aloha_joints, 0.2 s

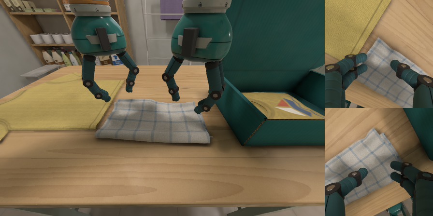R joints 93 44 -82 113 -95 80 32, 390 -57 68, 2 -1 -100, -55 -83 0, 41, tips 0 -30 146, 12 29 147, -12 29 147. L joints 83 51 -71 107 -98 86 16, 436 117 65, 1 0 -100, 53 -85 1, 42, tips 0 30 145, 12 -29 146, -12 -29 147. Torso joints 469. Base. Head 0 40. Camera 193 0 209, 77 0 -64, 0 -100 0
[1.448, 0.886, -1.240, 1.876, -1.711, 1.504, 0.276, 0.33, 0.000, 0.030, 0.145, 0.012, -0.029, 0.146, -0.012, -0.029, 0.147, 1.630, 0.776, -1.431, 1.966, -1.664, 1.402, 0.552, 0.33, 0.000, -0.030, 0.146, 0.012, 0.029, 0.147, -0.012, 0.029, 0.147, 0.469, 0.000, 0.000, 0.000, 0.000, 0.698]

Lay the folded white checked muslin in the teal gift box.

[1.446, 0.902, -1.247, 1.910, -1.699, 1.491, 0.155, 0.33, 0.000, 0.030, 0.145, 0.012, -0.029, 0.147, -0.012, -0.029, 0.147, 1.635, 0.795, -1.444, 1.974, -1.651, 1.387, 0.419, 0.33, 0.000, -0.030, 0.146, 0.012, 0.029, 0.147, -0.012, 0.029, 0.147, 0.470, 0.000, 0.000, 0.000, 0.000, 0.697]
